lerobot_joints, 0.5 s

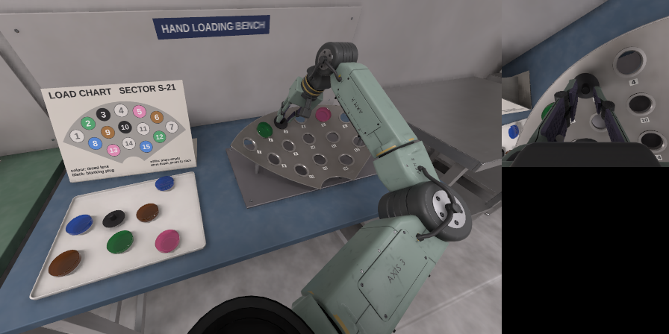R joints 60 93 -62 83 -85 85 -150, 851 -120 1015, 46 31 -83, 1 -94 -34, 27. Torso joints 599. Base. Head 0 42. Camera 240 0 1335, 74 0 -67, 0 -100 0
{"j1.pos": 59.6, "j2.pos": 92.5, "j3.pos": -61.9, "j4.pos": 83.4, "j5.pos": -85.2, "j6.pos": 84.9, "j7.pos": -150.3, "grip.pos": 23, "t1.pos": 599.3, "forward.pos": 0.0, "left.pos": 0.0, "turn_left.pos": 0.0, "pan.pos": 0.1, "tilt.pos": 42.3}

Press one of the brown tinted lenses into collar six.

{"j1.pos": 62.2, "j2.pos": 97.5, "j3.pos": -58.4, "j4.pos": 98.9, "j5.pos": -79.5, "j6.pos": 90.2, "j7.pos": -136.9, "grip.pos": 56, "t1.pos": 599.2, "forward.pos": 0.2, "left.pos": 0.1, "turn_left.pos": 0.0, "pan.pos": 0.1, "tilt.pos": 42.3}
